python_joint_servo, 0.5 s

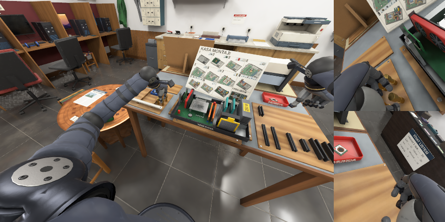R joints 98 24 -95 42 -119 84 -106, 747 -343 921, 0 1 -100, 56 -83 0, 25, tips 17 19 106, 16 75 108, 6 44 74, -10 40 66, -21 39 60. L joints 51 46 -34 101 45 -88 32, 604 297 855, 0 1 -100, -100 -2 0, 13, tips 15 -27 125, 16 -67 126, 6 -43 74, -10 -40 66, -21 -39 59. Torso joints 544. Base. Camera 125 36 1262, 66 32 -68, 44 -90 0
right.servo_j([1.718, 0.422, -1.654, 0.737, -2.078, 1.469, -1.849])
right.gripper.move(0.025)
right.move_thumb(0.017, 0.019, 0.106)
right.move_index(0.016, 0.075, 0.108)
right.move_middle(0.006, 0.044, 0.074)
right.move_ring(-0.010, 0.040, 0.066)
right.move_little(-0.021, 0.039, 0.060)
left.servo_j([0.897, 0.808, -0.591, 1.766, 0.789, -1.532, 0.560])
left.gripper.move(0.013)
left.move_thumb(0.015, -0.027, 0.125)
left.move_index(0.016, -0.067, 0.126)
left.move_middle(0.006, -0.043, 0.074)
left.move_ring(-0.010, -0.040, 0.066)
left.move_little(-0.021, -0.039, 0.059)
torso.move(0.544)
base.move(0.000, 0.000, 0.000)

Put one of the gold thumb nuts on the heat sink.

right.move_ring(-0.010, 0.041, 0.065)
left.servo_j([0.890, 0.808, -0.593, 1.764, 0.785, -1.523, 0.560])
left.gripper.move(0.007)
left.move_thumb(0.015, -0.032, 0.124)
left.move_index(0.016, -0.062, 0.126)
left.move_middle(0.006, -0.043, 0.075)
left.move_ring(-0.010, -0.040, 0.067)
